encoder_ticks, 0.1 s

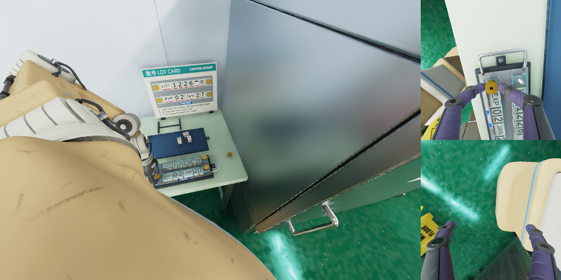R joints 9 21 -124 46 4 -23 30, -3 -303 597, 0 0 -100, 0 100 0, 126, tips 0 -74 146, 0 74 147. L joints 10 91 -68 133 -40 -34 -15, 107 428 913, 0 0 -100, 65 76 0, 20, tips 0 20 146, 0 -17 147. Torso joints 655. Base. Head 43 50. Camera 67 55 1519, 46 44 -77, 68 -73 0
2153,2292,637,2571,2097,1785,2386,126,0,-74,146,0,74,147,2158,3086,1280,3556,1598,1659,1876,20,0,20,146,0,-17,147,655,0,0,2048,2540,2621

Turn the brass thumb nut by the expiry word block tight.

2153,2292,637,2571,2097,1786,2386,126,0,-74,146,0,74,147,2154,3082,1287,3555,1593,1661,1549,5,0,9,142,0,-1,141,655,0,0,2048,2539,2621
